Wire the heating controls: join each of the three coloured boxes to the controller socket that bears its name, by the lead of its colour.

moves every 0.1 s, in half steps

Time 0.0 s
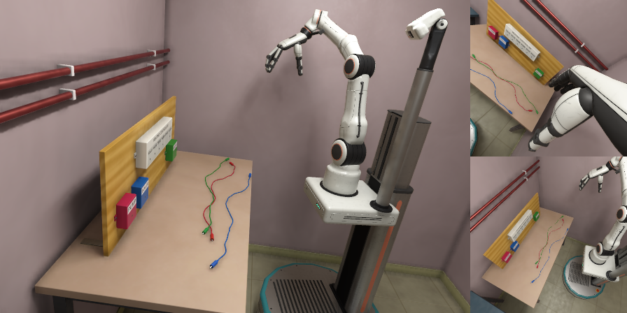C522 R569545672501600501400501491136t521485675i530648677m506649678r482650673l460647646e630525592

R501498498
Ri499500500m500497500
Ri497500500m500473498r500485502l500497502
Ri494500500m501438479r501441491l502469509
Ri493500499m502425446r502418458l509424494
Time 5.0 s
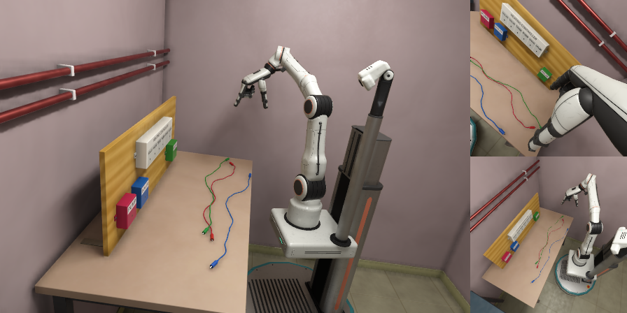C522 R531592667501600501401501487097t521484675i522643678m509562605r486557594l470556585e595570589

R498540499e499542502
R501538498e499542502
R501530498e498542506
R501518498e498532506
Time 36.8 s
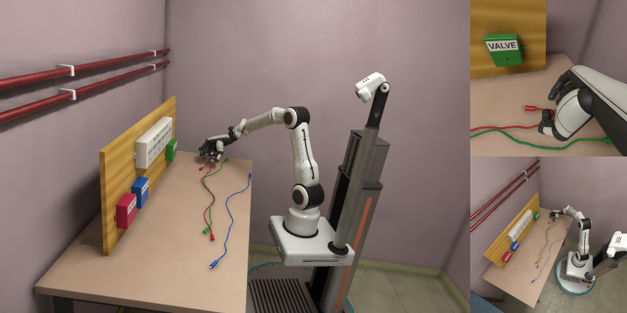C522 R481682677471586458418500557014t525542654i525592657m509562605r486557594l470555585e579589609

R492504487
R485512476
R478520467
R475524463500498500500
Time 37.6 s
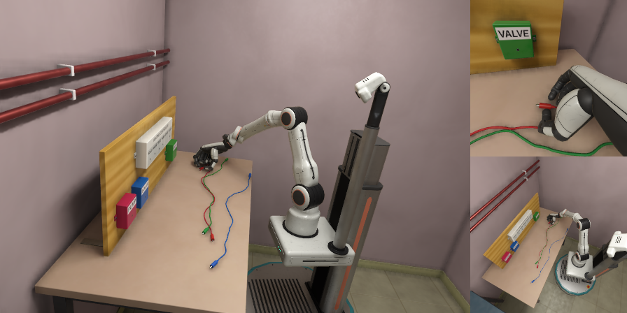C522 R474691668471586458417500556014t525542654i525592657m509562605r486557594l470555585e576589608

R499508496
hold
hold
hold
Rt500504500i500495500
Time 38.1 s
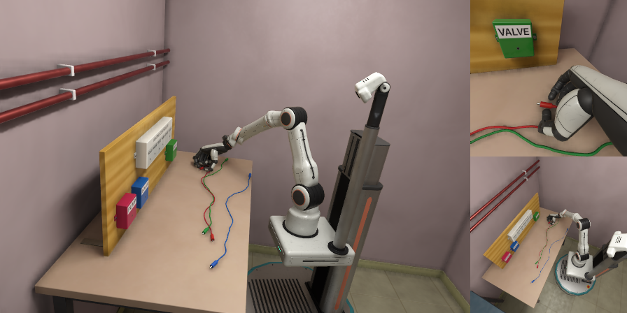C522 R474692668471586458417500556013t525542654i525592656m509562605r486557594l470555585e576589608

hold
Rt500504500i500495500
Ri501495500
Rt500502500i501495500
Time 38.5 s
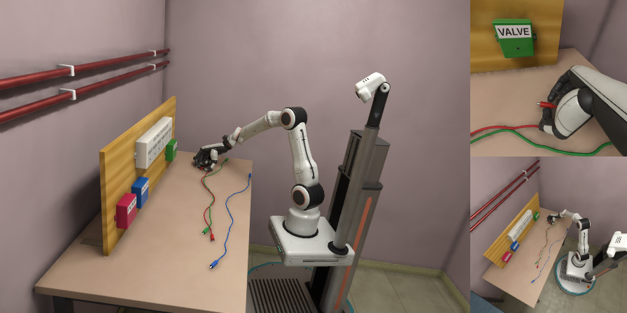C522 R474692668471586458417500556006t525546654i525586657m509561605r486557594l470555585e576589608

Rt500502500i501495500
Rt499503500i500495500
Rt500504500i500495500
Rt500504500i500498500
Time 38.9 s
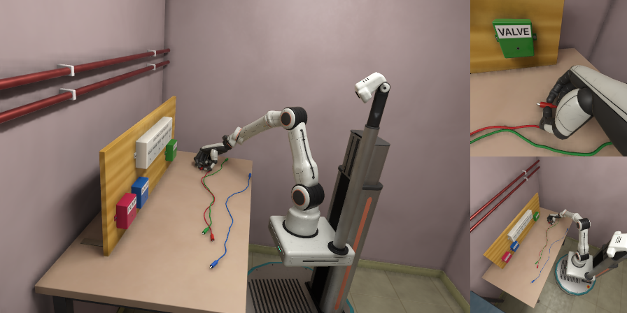C522 R474692668471586458417500556001t525549655i526581657m509561605r486557594l470555585e576589608

Rt500502499i500497498
Rt500506497i501493496m500500497r500501496l500501497
Rt501509496i502490495m500500495r500500496l501500496
Rt500506497i501493497r500500496l501501496
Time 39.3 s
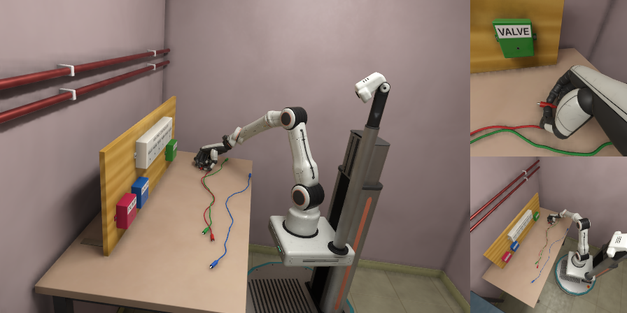C522 R474692668471586458417500556000t525550654i526580656m509561603r486558591l470556583e576589608

Rt500504498i500496498m500500495r500500496l501501496
Rm500500496r500500496
Rm500500496r500501496l500501497
Rm500500496r500501496l500501497
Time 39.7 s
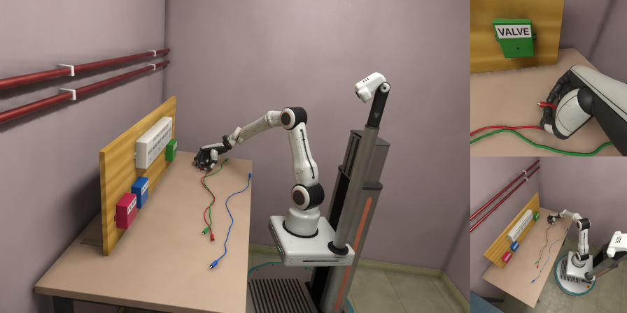C522 R474692668471586458417500556000t525550654i526579656m509562596r486558586l470557578e576589608

R499486496m500500496r499501496l500501497
R499462491498502499500m500500496r499501496l500501497
R496436477493504495500
R492420457486506491500i501495498m500502498r500502498l500501498
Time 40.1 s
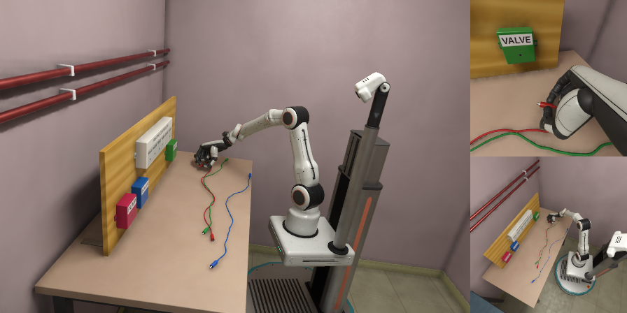C522 R474687666471585457418501557000t524550654i526579656m509562592r486559581l469558574e578588605

R486418438479508486500t501506498i501494498m500502498
R484424422474510484500t501507497i501493497r500502499
R484434415470514483500t501508497i502492497
R484446414468516484500t501510496i502491496
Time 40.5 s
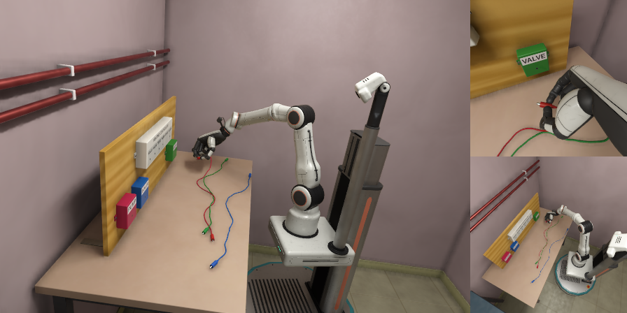C522 R471669650476579444425522563000t525550655i526579656m509564589r486561580l469559573e581584596

R484450414469518485500i502490495
R487450419472520483500t501511495
R489448424476524485500
R491448435480528484500
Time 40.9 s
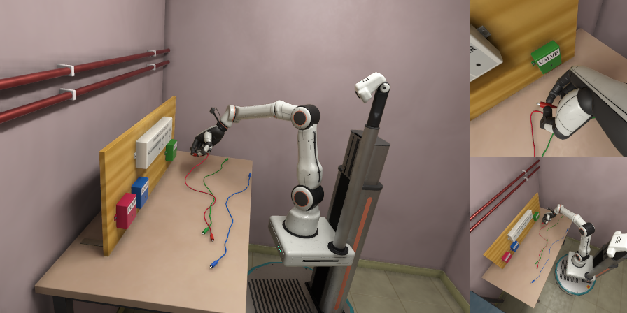C522 R468658632473569433440543568000t525550655i527578656m509564589r486561580l469559573e585582588

R494450445485530484500
R497452456486530484500
R500452466490532486500
R501454475495534485500
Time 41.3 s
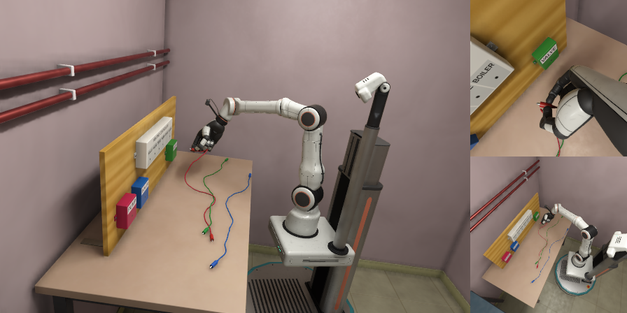C522 R466647622464566434464555575000t525550655i527578656m509564589r486561580l469559573e590580582

R501454479497534484500
R500456477501534485500
R497456467505534487500
R494460457510532489500
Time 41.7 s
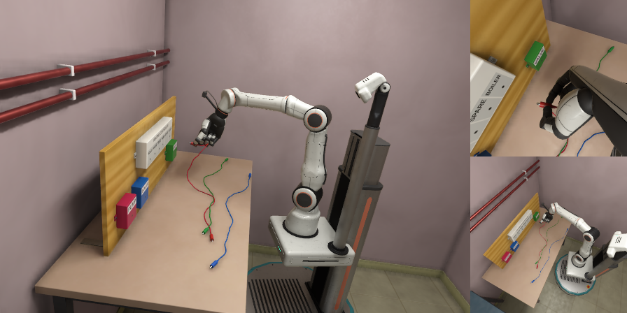C522 R466638618454571446491557582000t525550655i527578656m509564589r486561580l469559573e594579578

R491464448518528492500
R488470438526524492500
R486476433532518494500
R485482431536512496500
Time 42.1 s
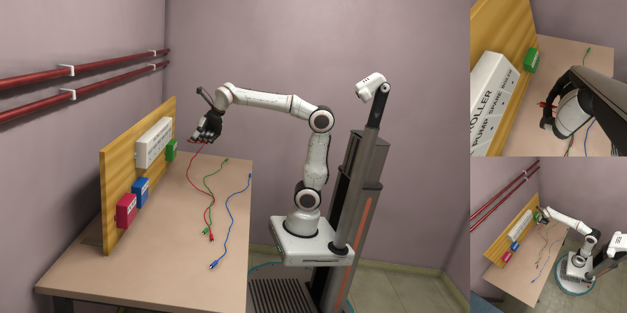C522 R463632607449581470510541591000t525550655i527578656m509564589r486561580l469559573e597579576

R482490432537508497500
R478494432537506497500
R464498436536506496500
R445504440534506495500
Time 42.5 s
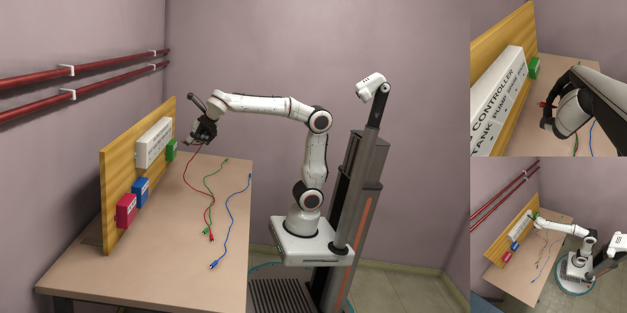C522 R458629595450586497518514598000t525550655i527578656m509564589r486561580l469559573e591580574

R438512454527504495500
R443514475516500497500
R460512494
R482506502
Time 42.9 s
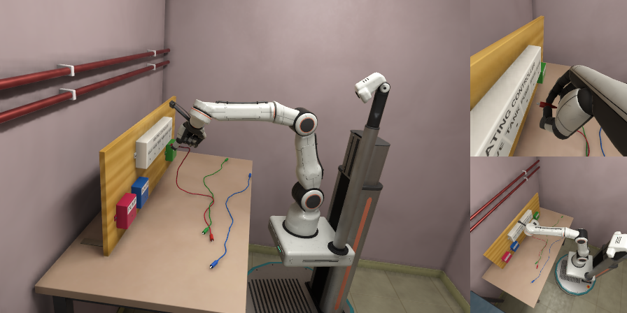C522 R447631589452587510520499598000t525550655i527578656m509564589r486561580l469559573e576583570

hold
Rt501509496i501492496r499501499
Rt500506498i500495498m500501499l500500499
Rt500505498i500496498
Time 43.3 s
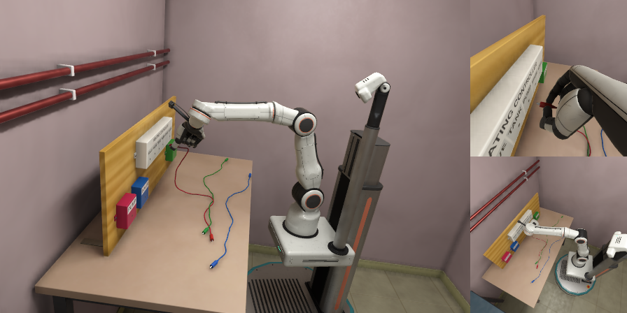C522 R446632589451587510519500598000t524550655i526578657m509564589r485561579l469559572e576583570

Rl501500500
R503500503i501495498
Rm500499501
R501498503
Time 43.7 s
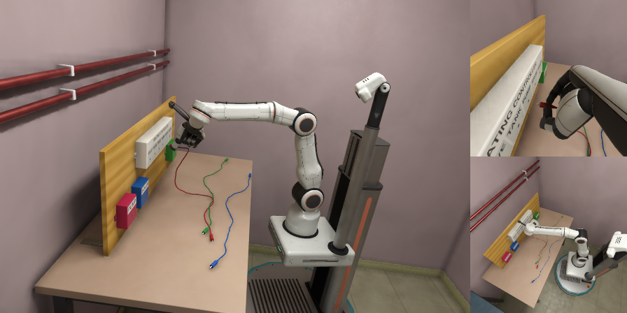C522 R446632589451587509519500598001t524549655i526579657m509564589r485561579l469559572e576583570

hold
hold
R495498502499502497500
R488496504500506494500
R482496504499508491500
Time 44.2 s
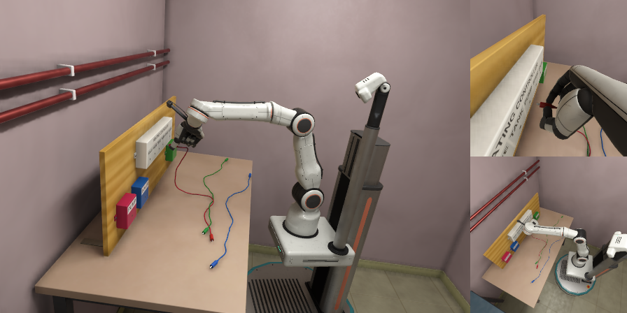C522 R445632590454588510521500598000t524549655i526579657m509564589r485561579l469560572e573584569

R480498503499506491500
R482498504498504493500t501507497i501494497
R486498503t501508497i501493497
R489498502t501507497i501494497
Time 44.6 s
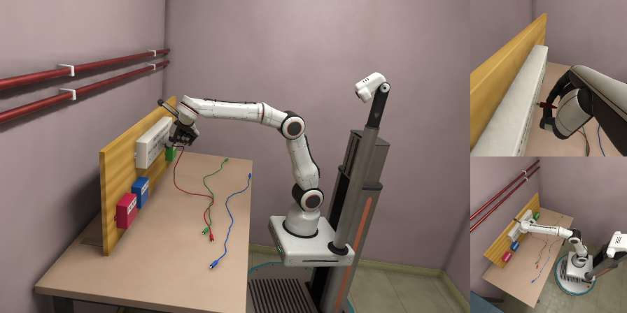C522 R441632590459591511525500597000t524550655i526578657m509564589r485561579l469559572e564587568

R493496502t501505498i501495498m500501499
Rt501506497i501494497
Rt501507497
R499500502t501508496i501493496
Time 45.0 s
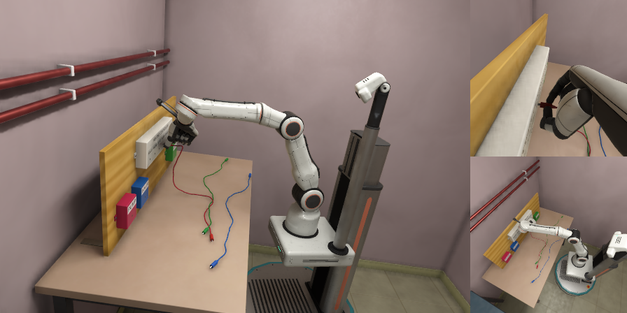C522 R440631590459590511525500597000t524550655i526578657m509565588r485561579l469559572e563588568

Rt502509496i502492496
Rt502512494i502489494m500499501r500500501
R499500502500498500500t503520491i504482490m500499502r500499502l501499501
R499500502500496500500t504525487i505478486r500499501
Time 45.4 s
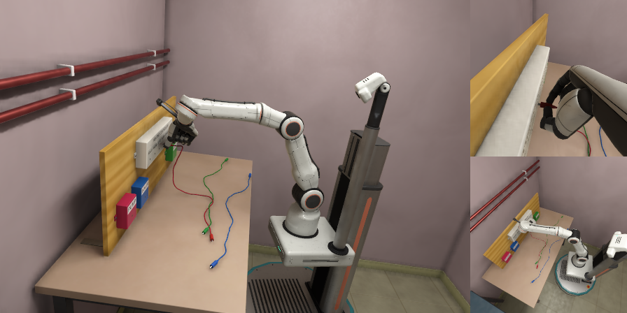C522 R440631590458590511524500597000t524550655i526578656m509564589r485561580l469559573e563588568

R499498502500496500500
R499498502500496500500t504525486i505478486m500500499r500501499l500501500
R499498504500496500500l500501499
R497498503500494500500r500501499
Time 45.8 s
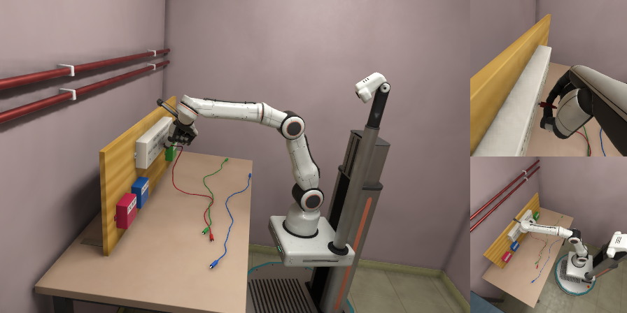C522 R440631590458590509521500598000t524551655i526577656m509563589r486561580l468559573e564587569

R495498502
R493498502
R491498501
R491500501
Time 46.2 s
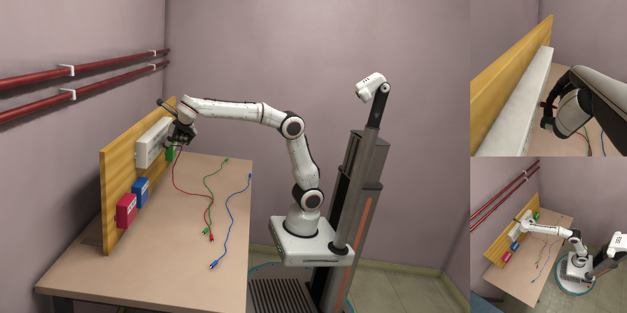C522 R438631590458590509519500598000t524551655i526578656m509563589r486561580l468559572e564587569

R493500502
R490500503
R486500503
R484500503
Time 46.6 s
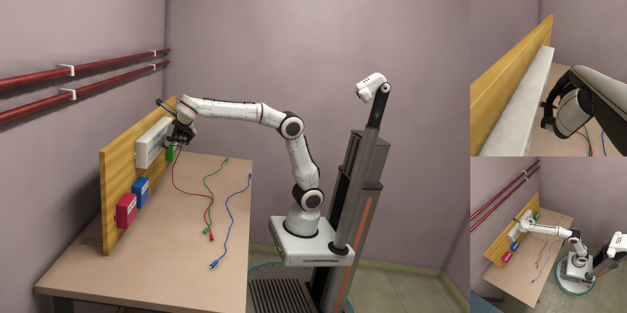C522 R438631590458590509520500598000t522551655i526578656m509563589r486561580l468559572e563588569

R484500503
hold
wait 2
R493500502
R499500502
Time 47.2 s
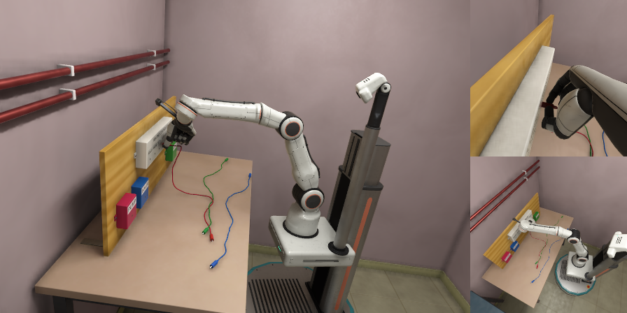C522 R437631590458590509520500598000t521552654i526578656m509563589r486561580l468559572e563588568

R506498502
R508498501
R508498501
Rt504522488i504480488m500501500r500500499
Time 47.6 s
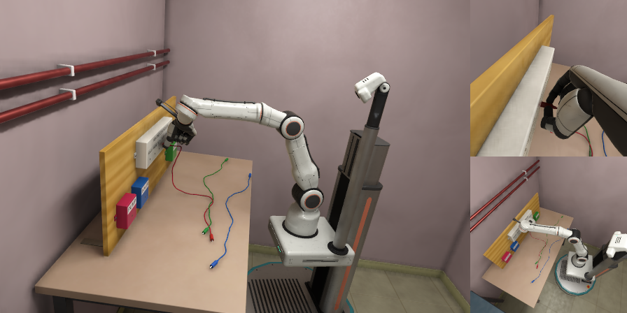C522 R438631590458590509519499598000t523551655i526578656m509563589r486561580l468559572e564587569

Rt505525486i505478486
Rt504525487
hold
R504496501
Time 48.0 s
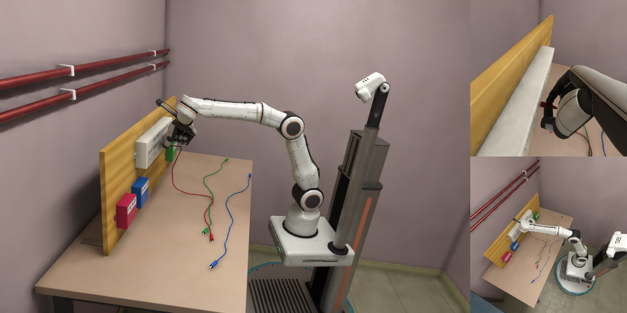C522 R438631590458591509519499598000t523551655i526578656m509564589r486561579l468559572e564587569

R502496501
R500496500
R497496501t504523487i504479487
R495498502t504518490i504482490m500500498r499501499l500501499
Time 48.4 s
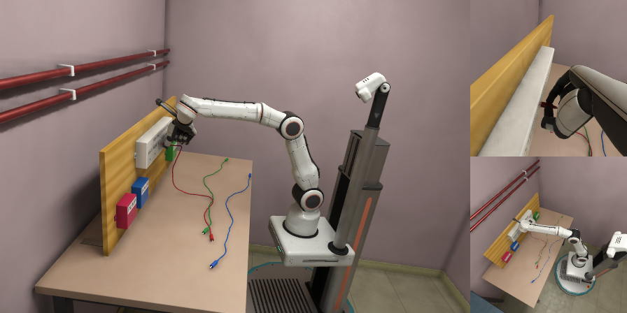C522 R438631590458591509519499598000t522551655i527578657m509564589r486561579l468560572e563588569

R491498501t504516492i503484492m500500499
R489498500t504519490i503482490l501500500
R487498502t505521489i504480488m500500501
Rt506523488i502478486
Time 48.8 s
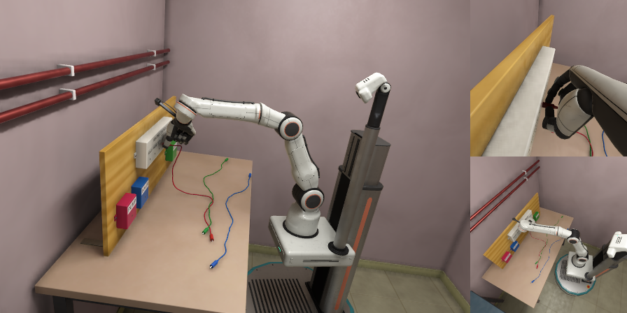C522 R437631590458590509520500598000t519552654i527578657m509564588r485562578l468560571e562588568

Rt508523487i503477484
hold
Rr500499501
hold
R497500501
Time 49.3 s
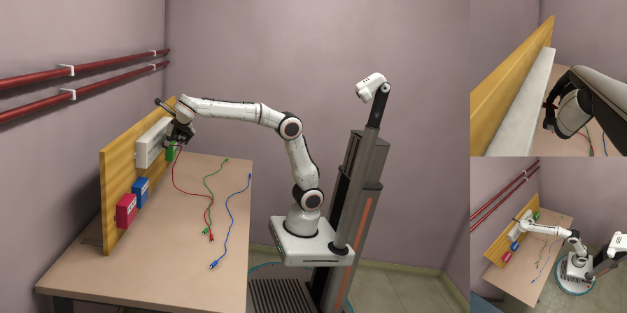C522 R437631590458590509519500598000t519552654i526578657m509564589r485561579l468560572e562588568

R502500501
R504500501
R506498500
hold
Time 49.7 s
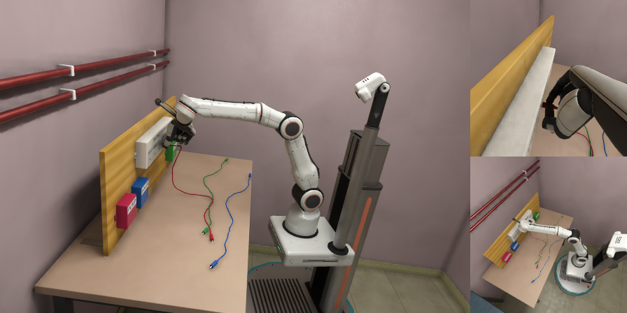C522 R437631590458590509519499598000t520552654i526578657m509564589r485561579l468560572e563588568

Rt507520490i504480488r500501499
Rt507519490i504481488
Rt506515493i503484491m500500499
Rt505511495i501488493
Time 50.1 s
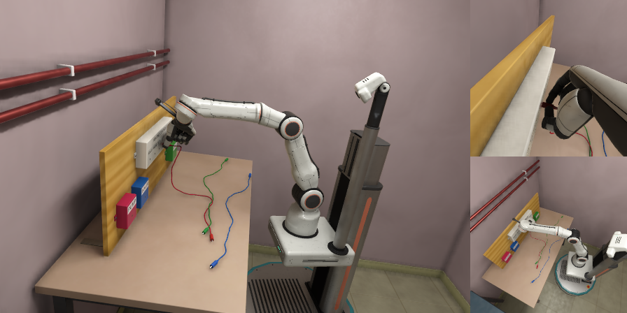C522 R437631590458590509519499598000t521551654i526578657m509564588r486562579l469560572e563588568

R504498501t506513494i503486492
Rt506516492i503484490m500500501
Rt503508497i501492496
Rt499500500i495499499m500500499
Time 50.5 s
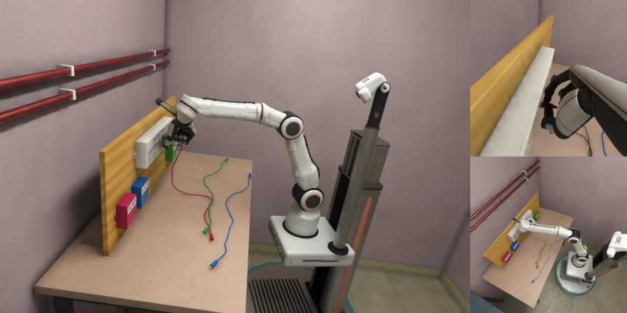C522 R438631590458590509519500598000t521551655i530578658m509564589r486562579l469560572e563588569

Rt499499500i493501500m500500499
Rt500498500i498502500
Rt500498500i499502500
Rt500497500i499503500
